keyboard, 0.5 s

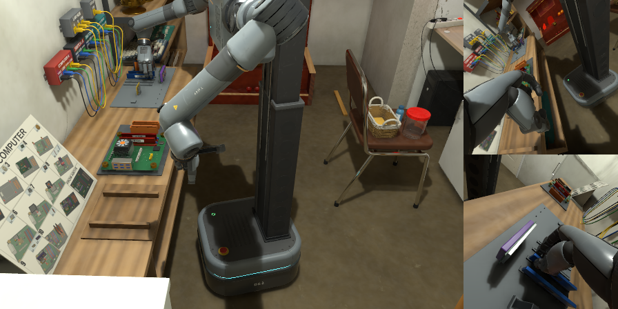R -411 834 1789, 0 100 2, 5 2 -100, 1, tips 17 38 123, 24 56 125, 6 55 124, -13 40 61. L -121 716 862, 0 100 0, 22 0 -98, 16, tips 17 -24 108, 26 -69 109, 6 -44 75, -13 -40 66. Base. Camera 872, 0 60 80, 100 0 0

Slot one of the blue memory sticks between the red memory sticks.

R> r17 x1 ring 0 0 -3
